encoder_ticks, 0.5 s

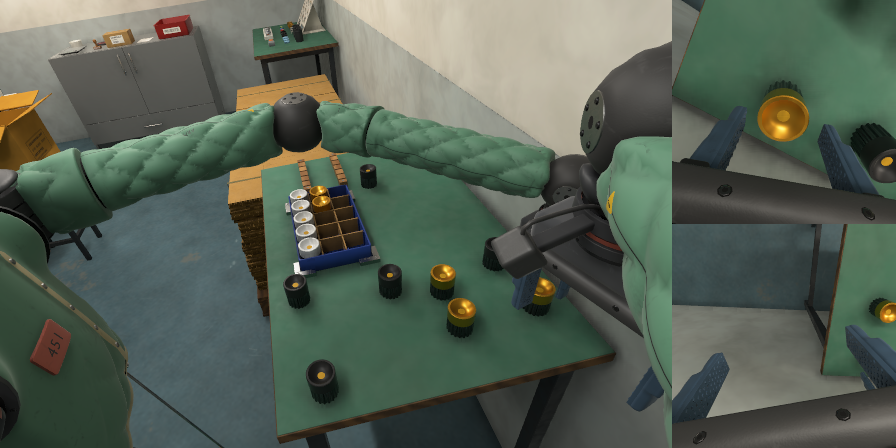R joints 113 66 -93 115 -75 102 -130, 654 -380 319, 0 0 -100, 0 100 0, 110. L joints 92 3 -97 63 94 -85 63, 906 -181 81, 0 0 -100, -7 100 0, 68. Torso joints 575. Base. Camera 396 -490 638, 29 74 -61, 89 -44 -12
3330,2804,990,3357,1200,3210,569,110,3094,2082,948,2764,3121,1086,2769,68,575,0,0,2048

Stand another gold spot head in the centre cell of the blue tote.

3330,2804,990,3357,1199,3210,569,110,3084,2080,934,2761,3118,1104,2768,68,576,0,0,2048
